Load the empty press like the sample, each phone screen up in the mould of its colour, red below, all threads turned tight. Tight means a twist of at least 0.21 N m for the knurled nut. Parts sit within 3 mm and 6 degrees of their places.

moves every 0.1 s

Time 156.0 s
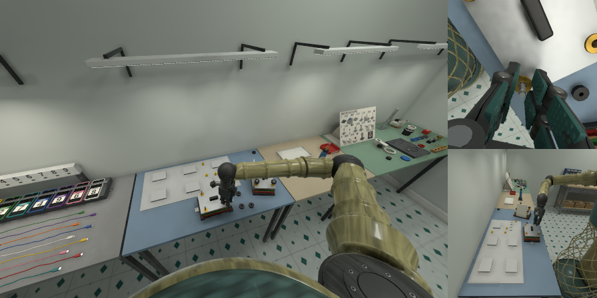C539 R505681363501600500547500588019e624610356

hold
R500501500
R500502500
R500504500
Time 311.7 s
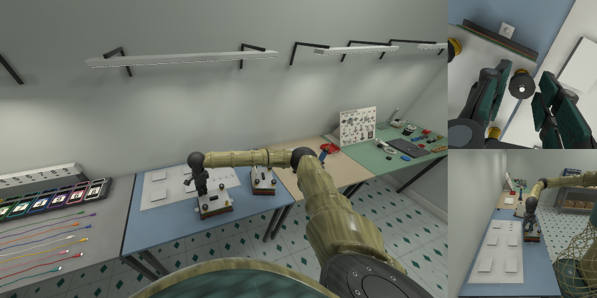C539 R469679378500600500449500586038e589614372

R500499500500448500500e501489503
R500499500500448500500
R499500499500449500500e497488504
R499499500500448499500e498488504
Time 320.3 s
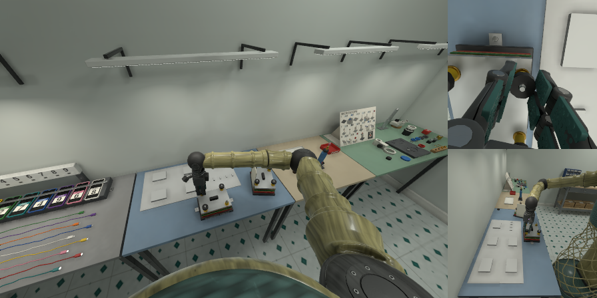C539 R469679378500600500505500600027e589616372

R499500500500546500500
R499500500500535500500e500511496
R499500500500529500500
R499500500501526500500
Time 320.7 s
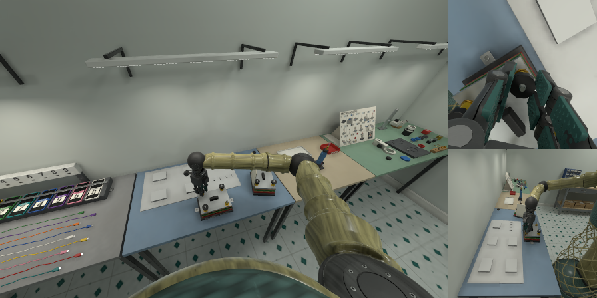C539 R469679378501600500555500583027e589621370

R500500500501525500500e500508497
R500499500500525500500
R500499500500526500500
R500499500500526500500
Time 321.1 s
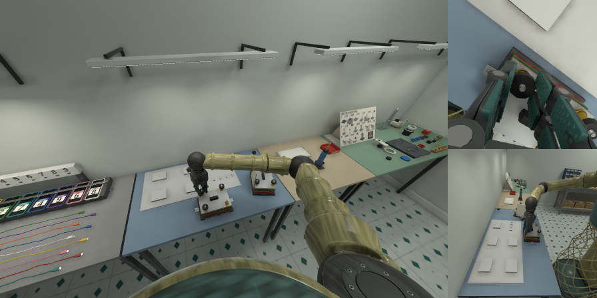C539 R469679378501600500583500556027e589623369

R500499500500525500500e500509497
R500499500501525500500
R500499500501526500500
R500499500500526500500e500508496
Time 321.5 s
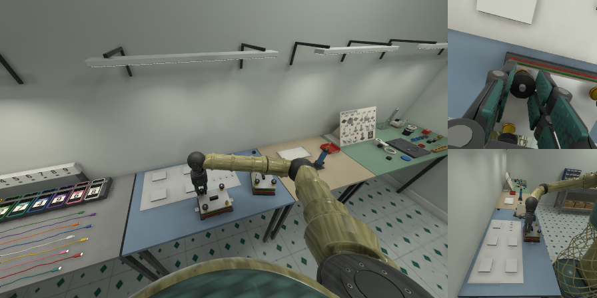C539 R469679378501600500598499519027e589626368

R500499500500525500500
R500499500500525500500
R500499500500525500500e500509496
R500499500500525500500
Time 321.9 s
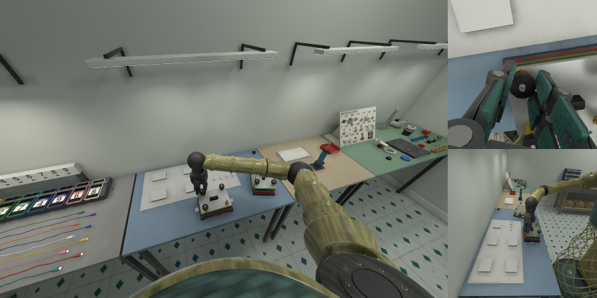C539 R469679378501600500598499480027e588630366

R500499500500526500500
R500499500500526500500
R500499500501526500500e500510496
R500499500501525500500
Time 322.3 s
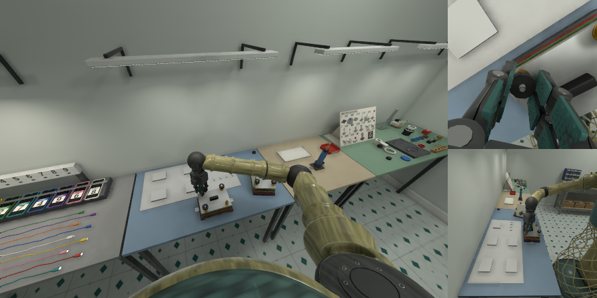C539 R469679378501600500583499444027e588634365

R500499500500521500500
R500499500500515500500
R500499500500511500500
R500499500500509500500
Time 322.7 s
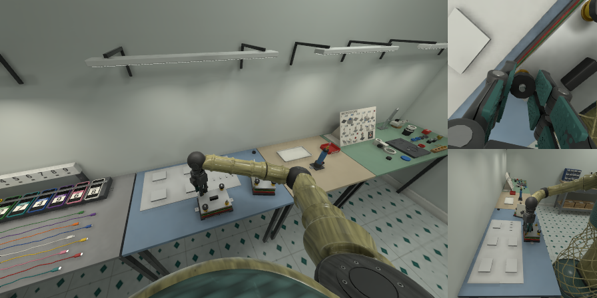C539 R469679378501600500569499427027e588636364

R500499500500508500500
R500499500500508500500e500505497
R500499500500509500500
R500499500500509500500
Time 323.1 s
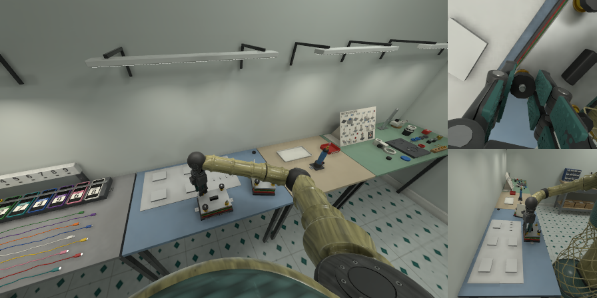C539 R469679378501600500559500419027e587638363

R500499500500509500500
R500499500500509500500
R500499500500509500500
R500499500500509500500
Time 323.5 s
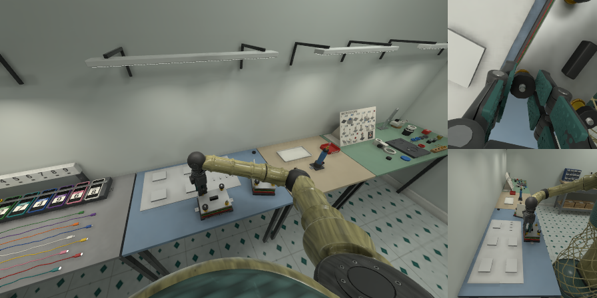C539 R469679378500600500548500412027e587639362

R500499500500507500500
hold
hold
R500499500500501500511
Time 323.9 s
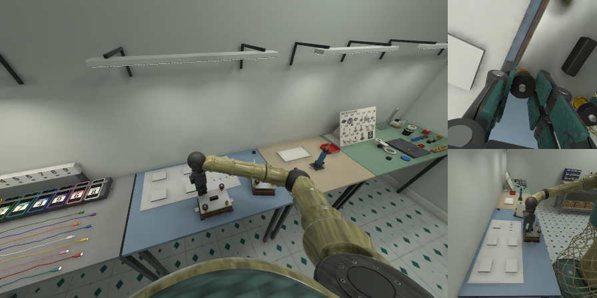C539 R469679378500600500544500410027e587639362

hold
hold
hold
R500500499500496500500
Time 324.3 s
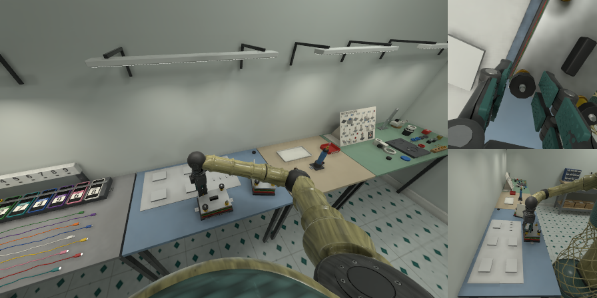C539 R469679378500600500544500410038e587639362

R500500500500478500500e502495502
R500500500500458500500
R500500499500450500500e504483508
R499499500500449500500
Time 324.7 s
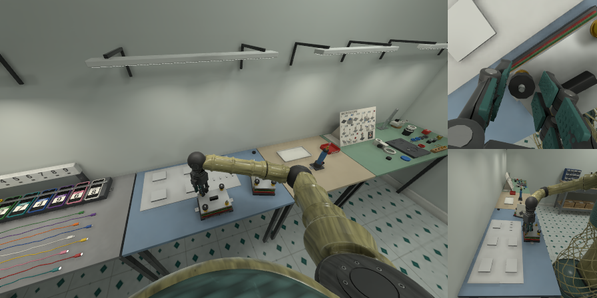C539 R469679378501600500588499453038e588634364

R499499500500448500500e502485507
R499499500500448500500
R500500499500448500500e503485506
R500500500500448500500
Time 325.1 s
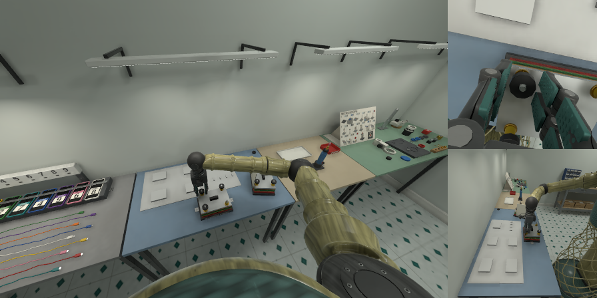C539 R469679378500600500595499531038e589627368

R500500500500448500500e502485506
R500499500500448500500
R500499499499461500500e501491503
R499499500500481500500
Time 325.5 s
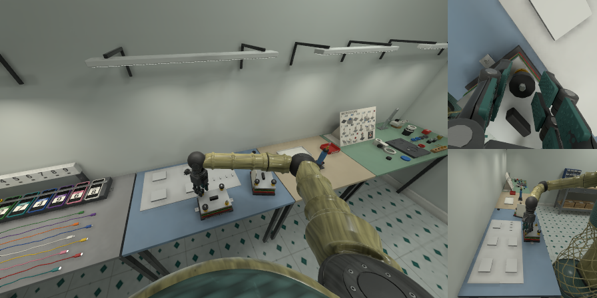C539 R469679378500600500557500582038e589621370

hold
hold
R500499500
hold
R500500500500502500480
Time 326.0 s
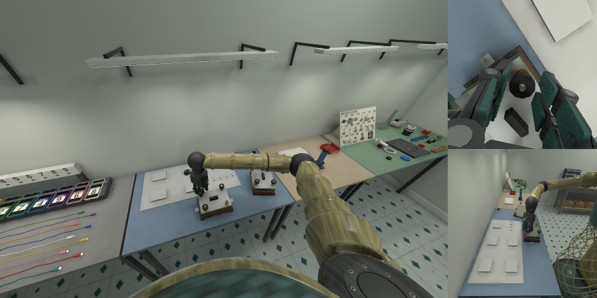C539 R469679378500600500556500583038e589621370

R500500500500511500500
R500500500500520500500
R500500500500524500500
R500500500500524500500e499508497
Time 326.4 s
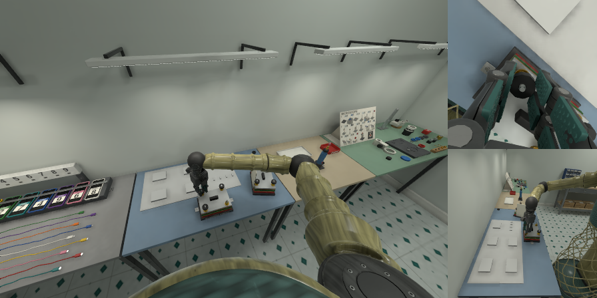C539 R469679378500600500578499563027e589622370

R500500500500518500500
R500500500500512500500
R500500500500495500500
hold
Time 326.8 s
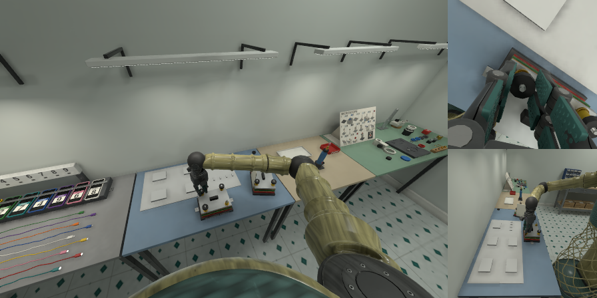C539 R469679378500600500582500558027e589623369

hold
hold
hold
R500500500500506500500
R500500500500512500500
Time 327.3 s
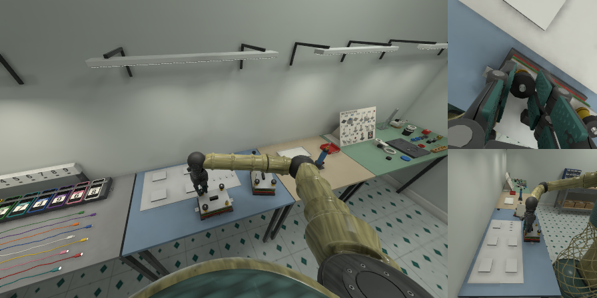C539 R469679378500600500584500554027e589623369

R500500500500510500500
hold
hold
R500500500500508500500e500505498
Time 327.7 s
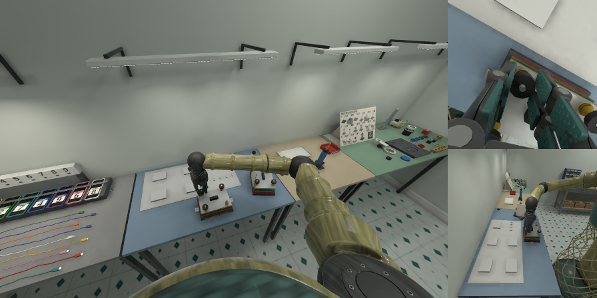C539 R469679378500600500588500548027e589623369

R500500500500515500500
R500500500500511500500
R500500500500504500500
hold
hold
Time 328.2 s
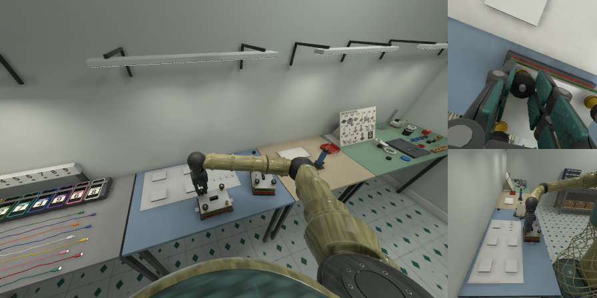C539 R469679378500600500593500537027e589625368

R500500500500501500513
hold
hold
hold
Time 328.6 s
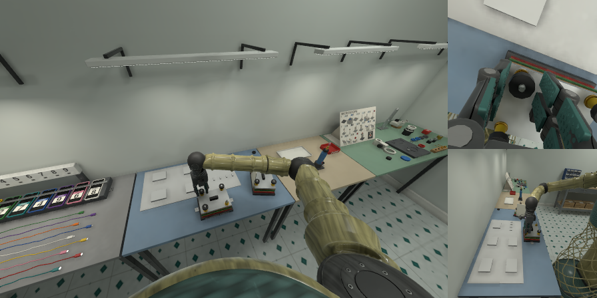C539 R469679378500600500593500536040e589625368

R500495500
R500487500
R505482506501496500503
R513483515501490499500e511488501
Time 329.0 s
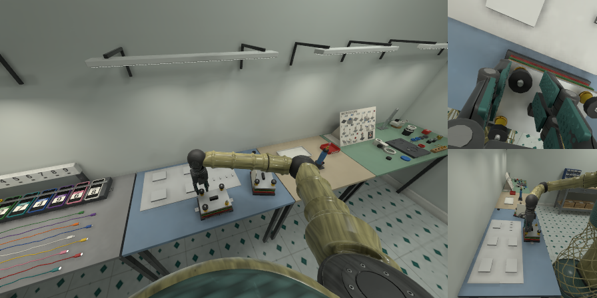C539 R470674379500600501592499538042e590622369

R522487525502484499500e517487499
R529493533502479498500e523484498
R533499537502477498500e524484496
R534502539502476498500e524484495
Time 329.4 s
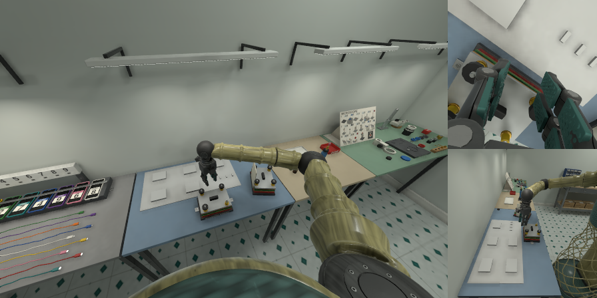C539 R482671393502600504577496564043e599616368

R534504539502475497500e522486495
R534506539502475496500e517488496
R534508540501476495500e515490496
R534508540501476495500
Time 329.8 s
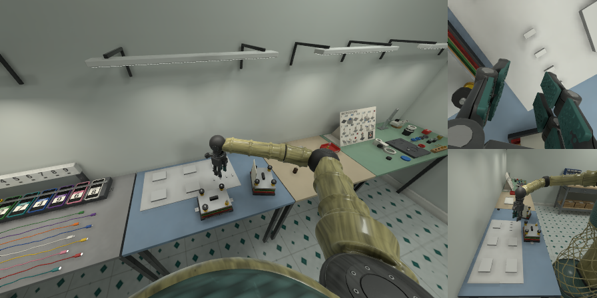C539 R497674411505600507548491588043e608610366

R533509538501476494500
R534509538501476494500
R533508539501475495500e509493497
R534508539501475495500e508495497
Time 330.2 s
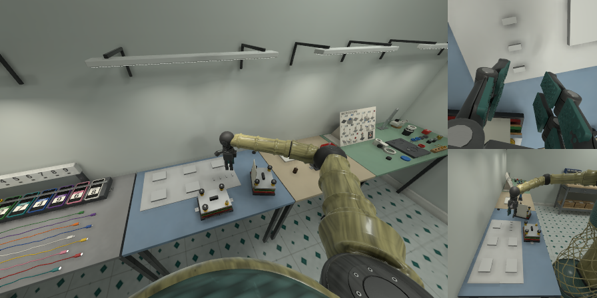C539 R512678429510599510511489599043e612606365

R534509539501476494500e506495498
R533509539501476494500e504495499
R533508539501475495500e504496499
R533508538501476495500e503497499
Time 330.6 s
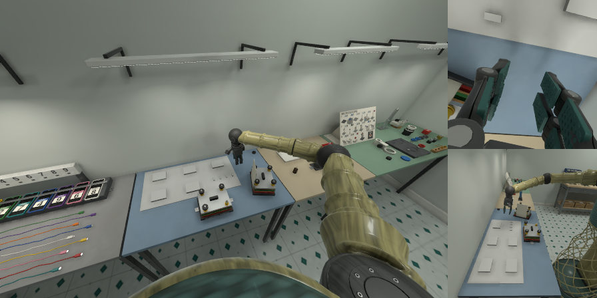C539 R527682446513598515473489596043e614604365

R534509539501476494500
R533509539501476494500
R532509539501475495500
R532509539501475495500e497500502
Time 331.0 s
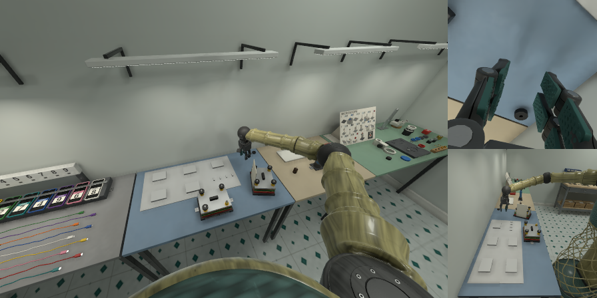C539 R543686464514597520439492579043e613602365

R532508538501476495500e495504502
R531508537501477495500
R528507534501479495500
R523506528502482496500
